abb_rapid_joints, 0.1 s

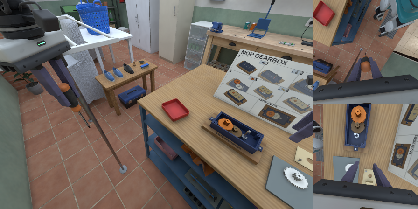R joints 92 82 -87 95 -90 95 -33, 409 -500 992, 0 -1 -100, 71 -70 1, 56. L joints 122 56 -98 106 -68 103 131, 409 270 1138, 0 0 -100, -98 18 0, 29. Torso joints 399. Camera 152 3 1372, 71 2 -70, 3 -100 0
T_ROB_R: MoveAbsJ [91.7,81.9,-87.1,94.8,-89.9,94.7,-32.6], vmax, fine, tool0;
T_ROB_R: g_MoveTo 56.2;
T_ROB_L: MoveAbsJ [121.6,55.8,-97.5,105.9,-67.5,103.0,131.2], vmax, fine, tool0;
T_ROB_L: g_MoveTo 28.8;
Set_torso [399.5];

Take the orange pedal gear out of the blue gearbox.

T_ROB_R: MoveAbsJ [90.6,75.7,-86.2,95.4,-89.2,94.6,-25.8], vmax, fine, tool0;
T_ROB_R: g_MoveTo 52.2;
T_ROB_L: MoveAbsJ [121.7,55.8,-97.5,105.8,-67.5,103.0,131.2], vmax, fine, tool0;
T_ROB_L: g_MoveTo 0.2;
